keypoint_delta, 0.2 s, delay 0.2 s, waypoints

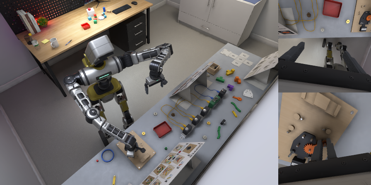R -106 1264 463, -1 100 0, -13 0 -99, 13. L 61 955 797, 0 100 0, -87 0 -49, 110. Base. Camera 1303, -4 78 63, 100 5 0

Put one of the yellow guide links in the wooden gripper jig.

R499460500502500500502500500 L501501499
